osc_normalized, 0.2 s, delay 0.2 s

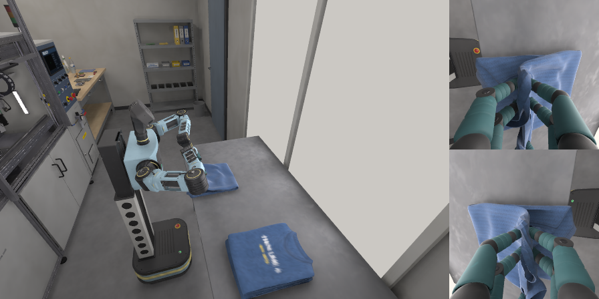R 356 -85 938, 32 0 -95, -95 0 -32, 1, tips 18 -7 131, 19 11 131, -19 13 130, -19 -4 131. L 348 79 939, 31 0 -95, 95 0 31, 1, tips 18 8 131, 19 -10 131, -19 -6 132, -19 11 131. Base. Camera 234 -1063 1810, 22 80 -56, 96 -26 1

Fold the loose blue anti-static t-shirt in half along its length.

[-0.043, -0.002, -0.102, 0.000, 0.000, 0.000, 1.00, 0.000, 0.000, 0.000, 0.000, 0.000, 0.000, 0.000, 0.000, 0.000, 0.000, 0.000, 0.000, -0.045, 0.000, -0.105, 0.000, 0.000, 0.000, 1.00, 0.000, 0.000, 0.000, 0.000, 0.000, 0.000, 0.000, 0.000, 0.000, 0.000, 0.000, 0.000, 0.000, 0.000, 0.000]
